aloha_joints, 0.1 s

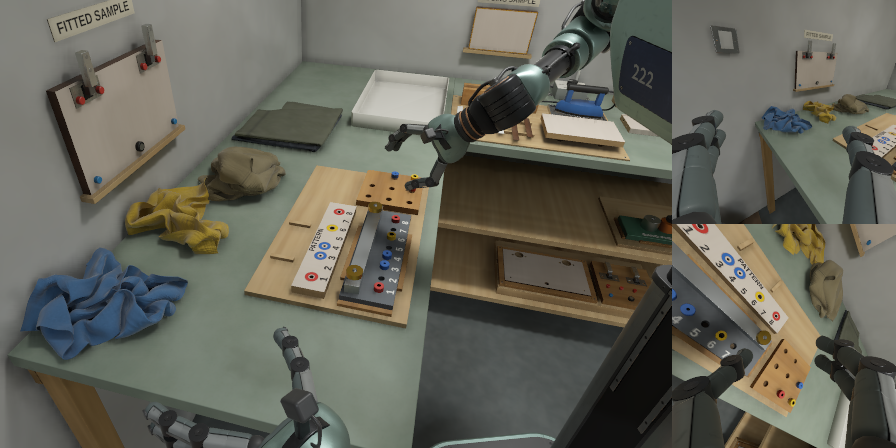R joints -57 48 143 -21 -70 110, 291 -396 184, 58 -40 -71, 30 -71 64, 69, tips 0 -44 146, 12 43 147, -12 42 147. L joints 5 7 86 91 -51 2, 593 103 229, 63 -77 -7, -77 -63 -5, 126, tips 0 75 145, 12 -74 147, -12 -74 147. Torso joints 855. Base. Camera 525 388 635, -10 -79 -60, -99 11 3
[0.088, 0.124, 1.502, 1.587, -0.894, 0.028, 1.00, 0.000, 0.075, 0.145, 0.012, -0.074, 0.147, -0.012, -0.074, 0.147, -0.993, 0.843, 2.504, -0.371, -1.213, 1.929, 0.55, 0.000, -0.044, 0.146, 0.012, 0.043, 0.147, -0.012, 0.042, 0.147, 0.855, 0.000, 0.000, 0.000]

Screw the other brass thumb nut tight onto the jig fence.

done
